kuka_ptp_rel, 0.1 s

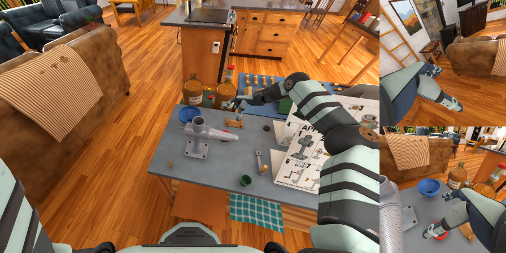R joints 93 41 94 57 62 -32 -70, 604 -196 215, -32 55 -77, 92 36 -13, 81, tips 12 -10 103, 20 88 105, 5 89 105, -8 34 55. L joints 166 -15 -31 81 55 -63 55, 406 444 571, 40 28 -87, 57 -82 0, 81, tips 13 10 103, 18 -89 104, 3 -89 105, -11 -90 102. Torso joints 750. Base. Head 0 50. Camera 132 0 678, 64 0 -77, 0 -100 0

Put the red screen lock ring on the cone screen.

R: PTP_REL {A1 -1.72, A2 -0.88, A3 -1.79, A4 -3.11, A5 -2.35, A6 -1.83, A7 -1.96}
